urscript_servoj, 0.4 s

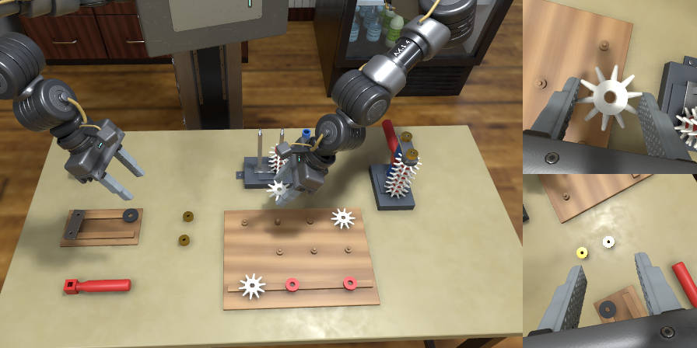R joints 109 60 -105 125 -56 6 -83, 485 -263 999, 25 43 -87, 87 -50 0, 47. L joints 96 22 -113 97 -41 17 -114, 510 39 890, -12 -49 -87, -97 24 0, 56. Torso joints 707. Base. Camera 1020 -176 1672, -57 19 -80, 29 96 2
servoj([1.9105, 1.0547, -1.8298, 2.1751, -0.9835, 0.1127, -1.4449]) # right
rq_move(146) # right
servoj([1.6839, 0.3800, -1.9728, 1.7014, -0.7221, 0.2926, -1.9889]) # left
rq_move(126) # left
set_torso([0.707])
set_base([0.000, 0.000, 0.0000])

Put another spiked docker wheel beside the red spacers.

servoj([1.8277, 0.5098, -1.9140, 2.0301, -0.7730, 0.2556, -1.8024]) # left
rq_move(149) # left
set_base([0.000, 0.000, 0.0005])
